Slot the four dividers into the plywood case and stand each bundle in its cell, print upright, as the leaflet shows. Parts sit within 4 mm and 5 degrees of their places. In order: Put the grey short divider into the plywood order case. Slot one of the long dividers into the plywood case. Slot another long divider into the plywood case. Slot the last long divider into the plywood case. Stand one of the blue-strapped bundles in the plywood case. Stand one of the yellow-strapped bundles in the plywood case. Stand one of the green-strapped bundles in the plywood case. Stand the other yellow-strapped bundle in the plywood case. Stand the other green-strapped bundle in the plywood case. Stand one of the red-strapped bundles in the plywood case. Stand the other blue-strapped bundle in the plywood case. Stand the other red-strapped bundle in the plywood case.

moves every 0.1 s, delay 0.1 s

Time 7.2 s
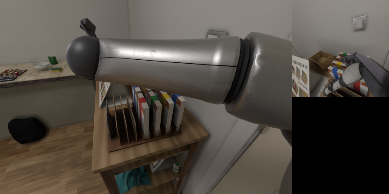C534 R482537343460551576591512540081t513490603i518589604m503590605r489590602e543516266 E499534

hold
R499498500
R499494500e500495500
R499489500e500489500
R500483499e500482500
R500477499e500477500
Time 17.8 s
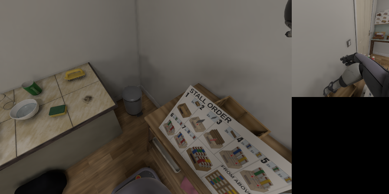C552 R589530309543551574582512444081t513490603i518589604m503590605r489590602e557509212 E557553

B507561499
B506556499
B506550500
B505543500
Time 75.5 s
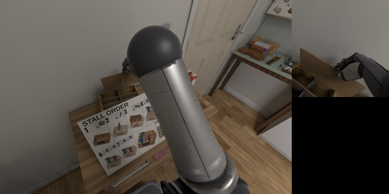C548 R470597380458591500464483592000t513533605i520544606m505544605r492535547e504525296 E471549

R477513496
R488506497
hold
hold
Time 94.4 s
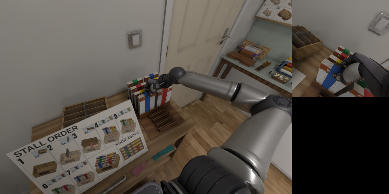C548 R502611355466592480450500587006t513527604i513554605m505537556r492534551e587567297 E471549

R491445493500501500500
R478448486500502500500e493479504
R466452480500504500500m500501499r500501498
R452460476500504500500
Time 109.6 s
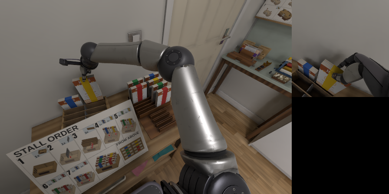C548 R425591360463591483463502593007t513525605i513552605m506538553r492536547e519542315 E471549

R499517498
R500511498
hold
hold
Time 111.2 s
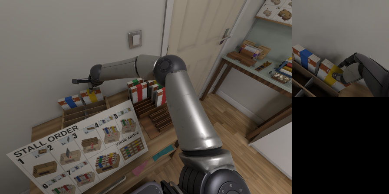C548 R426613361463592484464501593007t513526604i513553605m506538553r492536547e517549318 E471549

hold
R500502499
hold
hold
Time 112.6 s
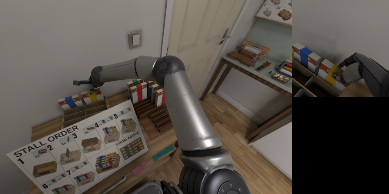C548 R426614361463592484464502593007t513526604i513553605m506538553r492536547e516550318 E471549

R500500498503499501500
R500501498502499501500
R500503498502499500500
R500505498501499500500
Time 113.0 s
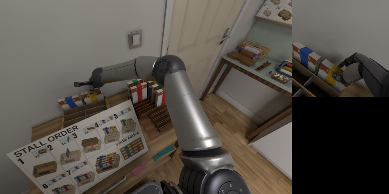C548 R426615361463592486462498593007t513526604i513553605m506538553r492536547e517549317 E471549

R500506498
R500505499
hold
R500500499
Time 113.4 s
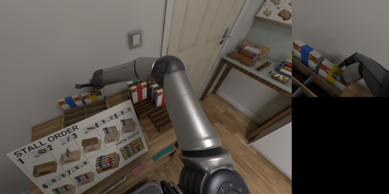C548 R426617361463592487461498592007t513526604i513553605m506538553r492536547e516549317 E471549

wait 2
Rt500508498i501491498
Rt499500500i500499500
Rt500499500i500501500
Rt500497500i500503500
Rt500497500i500504500
Rt500497500
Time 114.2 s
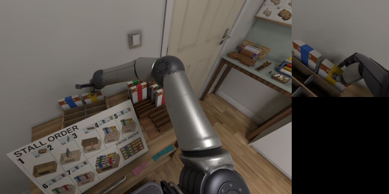C548 R426617361463592487461498592010t513524604i513555606m506538553r492536547e516550318 E471549

Rm500499503r500499502
Rm500499506r500499504
Rm500499506r500499504
Rm500500503r500499505
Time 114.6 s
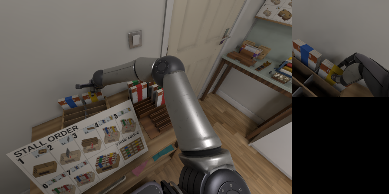C548 R426617361463592487461498592014t513521604i512558606m506537556r492535549e516550318 E471549

R500494499m500500502r500499504
R500485499m499500502r500499504
R504472500t500497500i500502499r500500502
R510459502500498500500m500500502
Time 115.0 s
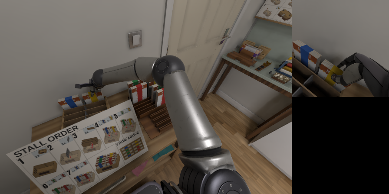C548 R426616361463592487462498592014t513521604i513559606m506536560r492534554e516549317 E471549

R523454507500496500500e532490502
R538456514499494500500i500501500e545496504
R552467520499494500500e552502505
R561479524499494500500e554508504
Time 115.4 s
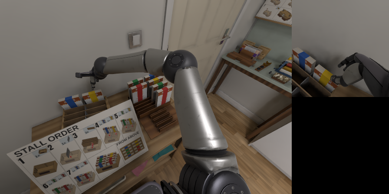C548 R432602364463592485459498591017t513518604i513561605m506536562r492534555e525545318 E471549

R564491525499495499500e552514503
R564501526500496499500e549520502
R563509526500496499500e544522500
R563516527500497500500
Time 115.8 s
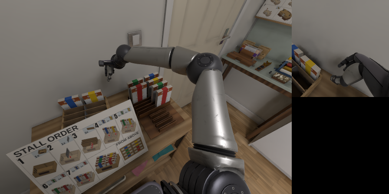C548 R453597372464592482453499588018t513518604i513561605m506536562r492534555e543549319 E471549

R561520526
R557523524500498500500
R549522520
R537518515
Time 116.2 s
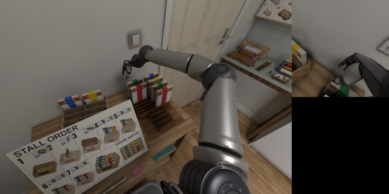C548 R473603381465592481451499587018t513518604i513561605m506536562r492534555e555557318 E471549

R524512510
hold
hold
hold
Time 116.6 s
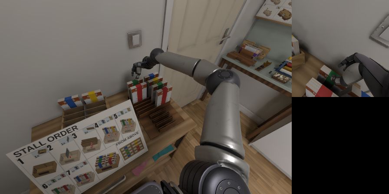C548 R484609386465592481450499586018t513518604i513561605m506536562r492534555e559561318 E471549

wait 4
R498499498
hold
hold
hold
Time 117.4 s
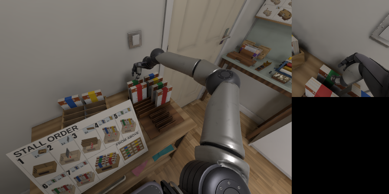C548 R484609386465592481450499586018t513518604i513561605m506536562r492534555e559561318 E471549

hold
R500504499
R501509500499500500500
R501515500
R501517499t500504500i500497500
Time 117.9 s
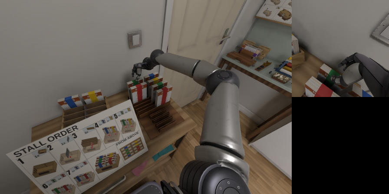C548 R484611386465592480450500587018t513518604i513561605m506536562r492534555e559561318 E471549

R500516499t500505500i500496500
R500514498t500505500i500496500
R500509499t500504500i500496500
Rt500504500i500496500
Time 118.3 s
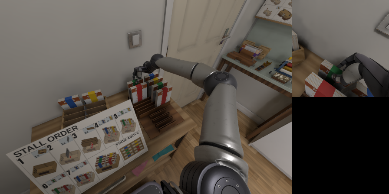C548 R484616386465592480450500586011t513523604i513557605m506536562r492534555e558563318 E471549

Rt500504500i500496500
Rt499500500i500499500
Rt500505498i501494498
Rt501511496i502489496m500500498r500500498
R499495499t501515495i502486495m500500497
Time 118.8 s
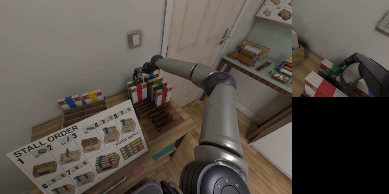C548 R484617386465592480450500586008t513525605i513555605m506536562r492534555e558563318 E471549

R499487498r500500497
R499474498m500500497e503494498
R499460498r500500498e503489497
R498447498m500500497r500500498e501483496
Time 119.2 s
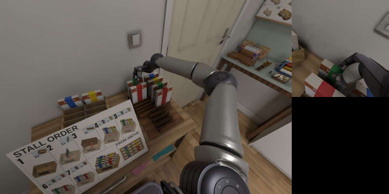C548 R484614386465592480450500587006t513526604i513553605m506536559r492534552e559562318 E471549

R497438497e498478496
R491434493500501499500t502514496m500500497r500500498e495476496
R485434488
R475439481500502499500m500500498r500500498
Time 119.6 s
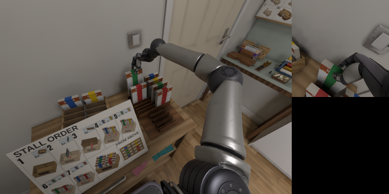C548 R483595386465592480450500587006t513526604i513553605m506536555r492534550e558556317 E471549

R466446475500503500500
R458456470500503500500
R452465466500503500500m500501499r500501499
R448475464500503500500e477478496
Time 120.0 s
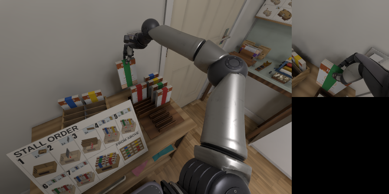C548 R473577379465592481453500588006t513526604i513553605m506536554r492534548e554547315 E471549

R445483463500504500500e473480497
R443490463e470482497
R442496462500503500500r500501499e466482496
R441501463501503500500e462484495
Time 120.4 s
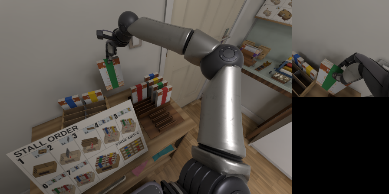C548 R456570367465592482456501590007t513526604i513553605m506537553r492535548e545539314 E471549

R441506464501503500500
R441510465500503500500
R441513467500503500500
R440516469500503500500e449497492
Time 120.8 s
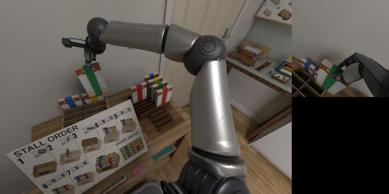C548 R436572355464592484459500591007t513526604i513553605m506537553r492536547e532534312 E471549

R440520471500503500500e447503491
R443522474e448508491
R448522479500502501500e450512490
R457520484e458514491
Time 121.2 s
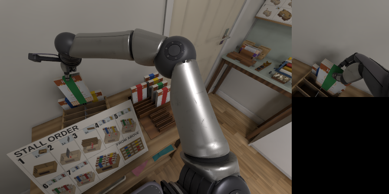C548 R417578346464592484462501593007t513526604i513553605m506537553r492536547e514534309 E471549

R467516490
R479510494
R490504497
hold
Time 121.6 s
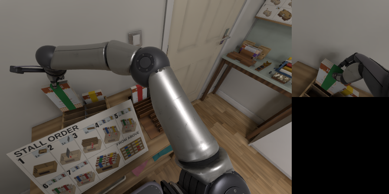C548 R404584342463592485463501593007t513526604i513553605m506537553r492536547e502539306 E471549

hold
hold
hold
hold
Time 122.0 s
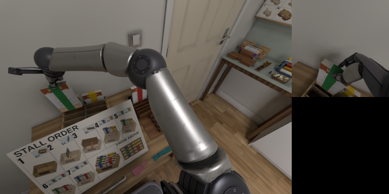C548 R403585341463592485463501593007t513526604i513553605m506537553r492536547e501539306 E471549

R501499499
hold
hold
hold
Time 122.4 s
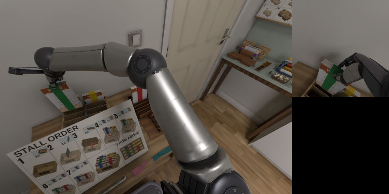C548 R403585342463592485463500593007t513526604i513553605m506537553r492536547e501539306 E471549

hold
R500504499
R500510499
R500517499
R501519499
